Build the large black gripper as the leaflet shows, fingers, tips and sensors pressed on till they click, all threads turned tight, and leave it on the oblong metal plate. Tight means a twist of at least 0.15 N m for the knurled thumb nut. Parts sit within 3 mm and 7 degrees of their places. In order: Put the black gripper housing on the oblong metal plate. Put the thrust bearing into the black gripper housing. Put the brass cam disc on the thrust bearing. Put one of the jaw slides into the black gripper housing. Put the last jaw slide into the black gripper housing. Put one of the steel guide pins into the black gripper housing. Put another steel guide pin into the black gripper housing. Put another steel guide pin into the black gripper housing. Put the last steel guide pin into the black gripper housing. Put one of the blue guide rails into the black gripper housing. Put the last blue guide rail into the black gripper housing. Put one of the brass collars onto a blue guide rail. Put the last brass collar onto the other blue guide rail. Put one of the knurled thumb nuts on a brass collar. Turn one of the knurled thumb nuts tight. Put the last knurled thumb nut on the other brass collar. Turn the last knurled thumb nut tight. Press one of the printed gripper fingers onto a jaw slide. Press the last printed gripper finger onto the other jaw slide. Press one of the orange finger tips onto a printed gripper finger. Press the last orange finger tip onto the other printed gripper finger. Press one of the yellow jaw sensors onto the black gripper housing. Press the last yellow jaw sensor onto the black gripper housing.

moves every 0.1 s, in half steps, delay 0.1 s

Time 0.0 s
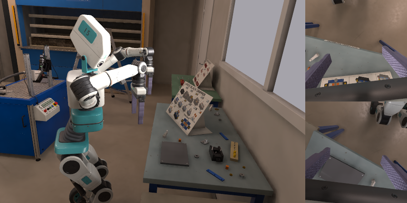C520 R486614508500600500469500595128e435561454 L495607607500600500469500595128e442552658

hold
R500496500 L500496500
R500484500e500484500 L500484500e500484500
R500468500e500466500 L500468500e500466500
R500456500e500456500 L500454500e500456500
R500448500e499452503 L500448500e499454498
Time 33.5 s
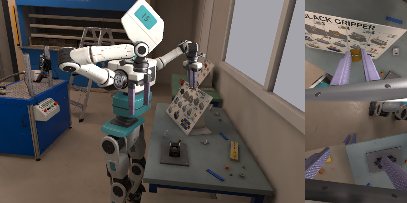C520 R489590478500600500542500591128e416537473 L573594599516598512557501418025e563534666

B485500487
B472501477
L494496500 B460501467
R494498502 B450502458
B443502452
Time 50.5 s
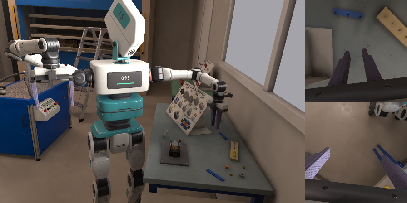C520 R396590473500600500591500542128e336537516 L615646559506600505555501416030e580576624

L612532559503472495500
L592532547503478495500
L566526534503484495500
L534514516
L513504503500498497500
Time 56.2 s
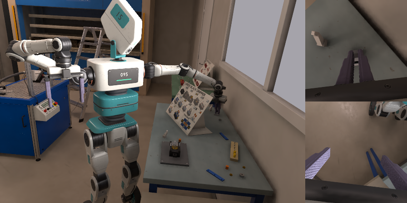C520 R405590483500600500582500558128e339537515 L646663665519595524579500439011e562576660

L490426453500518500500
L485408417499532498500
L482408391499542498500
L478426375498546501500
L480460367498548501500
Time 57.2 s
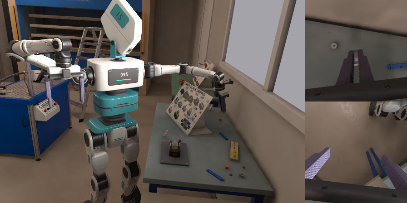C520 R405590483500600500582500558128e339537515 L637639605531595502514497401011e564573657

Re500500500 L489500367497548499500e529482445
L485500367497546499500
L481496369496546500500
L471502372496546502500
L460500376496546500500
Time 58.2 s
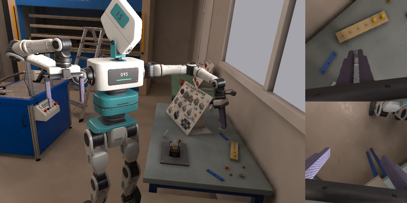C520 R405590483500600500582500558128e339537515 L611639539518595474432493427011e573568626

L393498424496544502500e502494467
L388498429499544503500
L384500433499544503500
L382500439499544503500
L382498442497542504500
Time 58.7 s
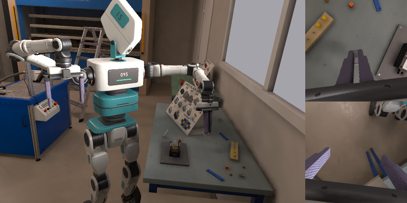C520 R405590483500600500582500558128e339537515 L580639520505595468408491461011e574567616

L380500447500542504500
L376500449499542503500e493492440
L380500451499542503500
L387504457499538503500
L403512464499532503500
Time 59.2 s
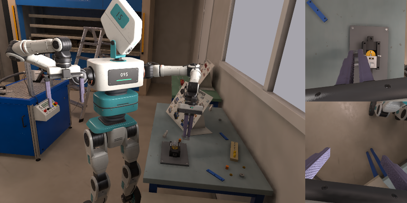C520 R405590483500600500582500558128e339537515 L547639506490595470401489499011e571566600

L440528478499520503500
L476544490499508503500
L496544497
L500534500
L500520500
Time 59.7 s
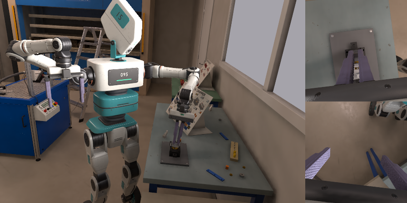C520 R405590483500600500582500558128e339537515 L539649503486594470401488508011e570571594

L500510500
hold
hold
hold
L500500500500502500500
L501504502
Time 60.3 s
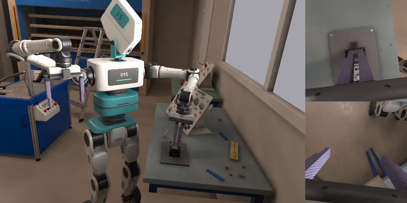C520 R405590483500600500582500558128e339537515 L539650503486594470401488509011e570572594

L501506502
L500508500
L502506499
L502506499
L502506499501500497500
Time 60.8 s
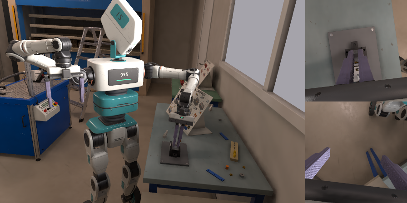C520 R405590483500600500582500558128e339537515 L539652503486594470401488509011e570573594

L500506500499500494500
L500506500499500489500
L498506501499500489500
L498506501499500489500
L498506501499500489500e495490487
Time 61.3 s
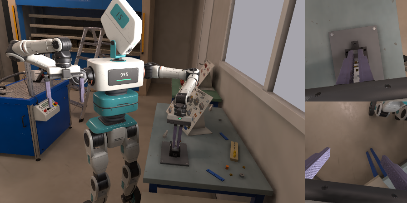C520 R405590483500600500582500558128e339537515 L539654504495595469400498509011e569572592

L499504498500500491500
hold
L500500500
hold
hold
L500500500500500500510
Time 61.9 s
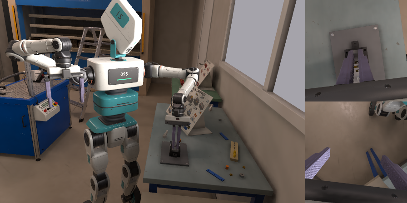C520 R405590483500600500582500558128e339537514 L539654503498595469400500509011e569570591

L500500500500500500508
hold
hold
hold
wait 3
L500478500
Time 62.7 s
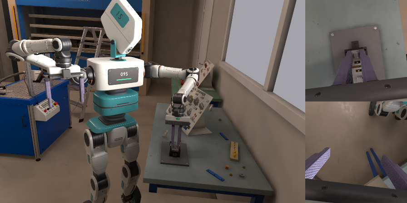C520 R405590483500600500582500558128e339537514 L539654503498595469400500509019e569570591

L502458504
L513454516
L531462531504502500500
L558478557507502501500
L580492580509502500500
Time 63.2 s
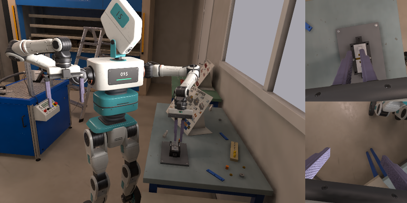C520 R405590483500600500582500558128e339537514 L546645510498596472400500510019e571566600

L588502591509502500500
L589502593511502499500e508500587
L592502593511502499500e503500580
L593504591511502499500e499506573
L591526592511502499500e497512561
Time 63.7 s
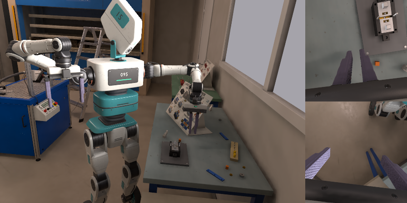C520 R405590483500600500582500558128e339537515 L571645535498598480401500512019e574568623

L589550588511502499500e495514553
L572556573508502498500
L551546552506502499500
L526526527
L508508507
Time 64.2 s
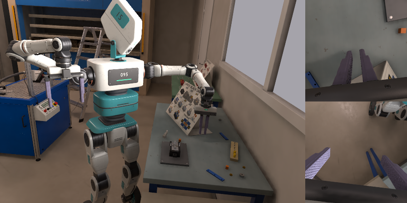C520 R405590483500600500582500558128e339537515 L588657552497599486401499514019e573571633

hold
hold
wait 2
L499500498
hold
hold
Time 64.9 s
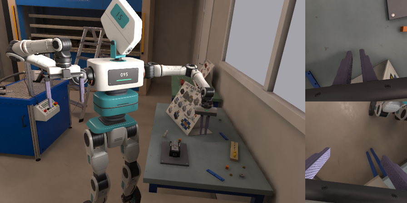C520 R405590483500600500582500558128e339537515 L588657552498599486401500514019e573571632

hold
B505500495
B517500481
L500502496 B531499463
R501504495 B541498451
B543498450
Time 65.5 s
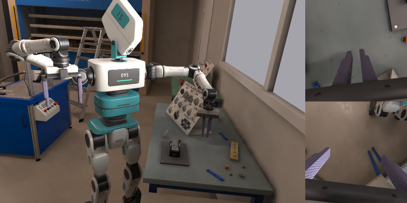C520 R402590478500600500586500551128e338537515 L589657533497599486402500521019e582571609

R497500499 B535499460
L500498503 B519500478
hold
R501496507 L501496507
hold
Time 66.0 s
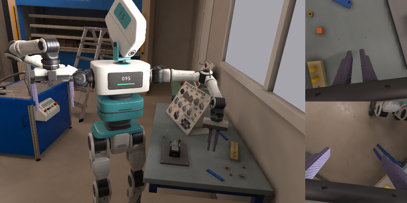C520 R397590472500600500591500543128e337537515 L589657508496599487405500531019e588571590

hold
hold
hold
L502500503
L522500515502500499500
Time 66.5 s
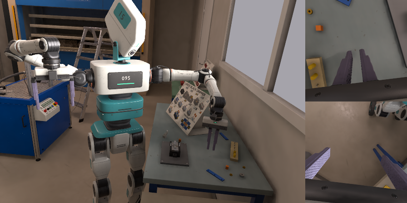C520 R397590472500600500590500543128e337537515 L589657509496599487405500531019e588571590

L547500534504500499500
L575500553506502498500
L598500568507502497500
L607502576509502498500
L607502576509504498500
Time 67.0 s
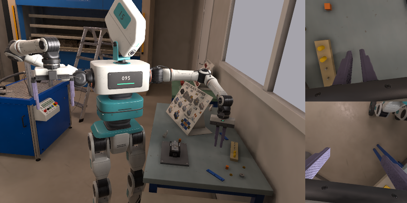C520 R397590472500600500590500543128e337537515 L608657521497600492405500532019e588573597

L607500573509504495500
L603500571509502495500e499498493
L583504559507500497500e500498487
L561508541506502495500e502500486
L532506521
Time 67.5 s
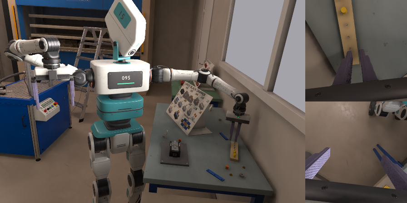C520 R397590472500600500590500543128e337537515 L634657540499600499406499534019e588573596

L509502505502500499500
hold
hold
hold
hold
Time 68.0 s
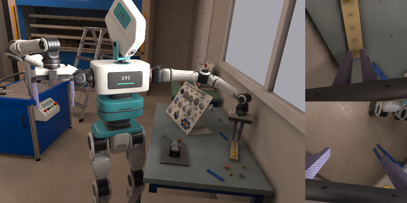C520 R397590472500600500590500543128e337537515 L637658541500600500406500534019e588573596

L501500502
hold
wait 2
L498512501
L498522501
L498526501
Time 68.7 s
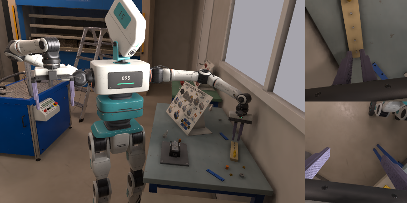C520 R397590472500600500590500543128e337537515 L637660541500600500406500534019e588574595

L500522500
L500514500
hold
hold
L500500500500500500481
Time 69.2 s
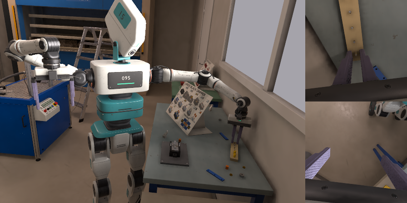C520 R397590472500600500590500543128e337537515 L637664542500600500406500534019e588575595

hold
hold
hold
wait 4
L499478498
L493454498500502500500
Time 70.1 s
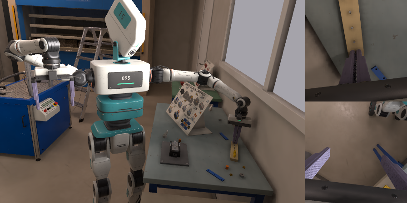C520 R397590472500600500590500543128e337537515 L637663542500600500406500534003e588574595

L467434493500512500500
L436426484500526500500
L408446478500540500500
L388476475501548502500
L378494472501550502500
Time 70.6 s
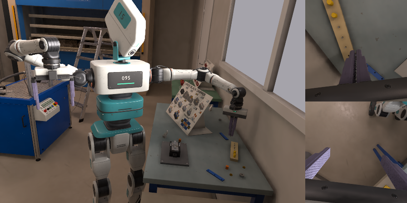C520 R397590472500600500590500543128e337537515 L621648538501600499416501555003e587571606

L375498472502550503500
L375500472502552503500
L374502470500552503500e500494484
L377502471500552503500e504490473
L377502471501552502500e507492461
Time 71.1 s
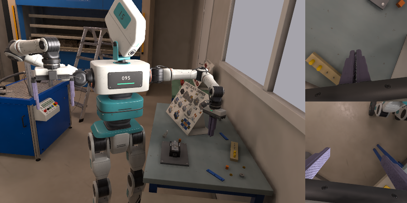C520 R397590472500600500590500543128e337537515 L587647530501600500452501587003e587571604

L375502472501552502500e507488451
L377502471500552503500
L381502472500550503500
L390506475501544502500
L425516483501530502500
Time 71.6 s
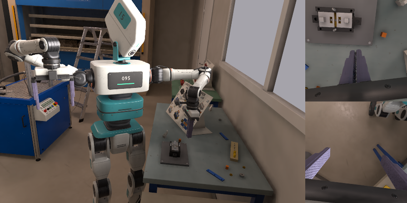C520 R397590472500600500590500543128e337537515 L554647523501600500498500600003e588568586

L463524492500516503500
L488522497
L499512498
hold
L500500500500500500500
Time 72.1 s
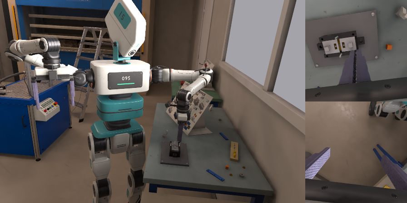C520 R397590472500600500590500543128e337537515 L546652521500600500509500600003e588569582

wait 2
L500502500
L503504500
L503508500
L502510499501500502500
L500512500
